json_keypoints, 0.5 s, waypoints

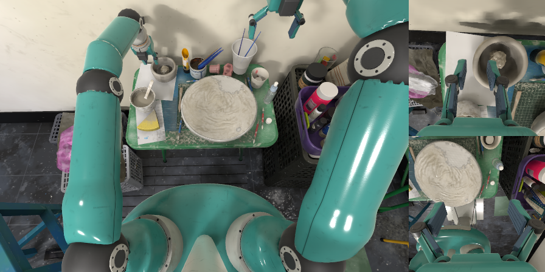R 577 -191 335, 0 0 -100, 0 -100 0, 96. L 738 208 82, 28 0 -96, 0 -100 0, 34. Camera 119 -1 736, 39 -1 -92, -2 -100 0
{"right": {"points": [576.9, -190.8, 454.7, 576.7, -132.8, 334.7, 576.6, -248.8, 334.6]}, "left": {"points": [705.3, 208.1, 197.3, 738.3, 180.4, 82.1, 738.3, 234.6, 81.8]}}

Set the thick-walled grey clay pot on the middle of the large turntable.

{"right": {"points": [576.6, -190.8, 454.8, 576.5, -132.7, 334.8, 576.5, -248.7, 334.7]}, "left": {"points": [704.8, 207.8, 182.6, 737.9, 180.3, 67.3, 737.9, 234.5, 67.1]}}
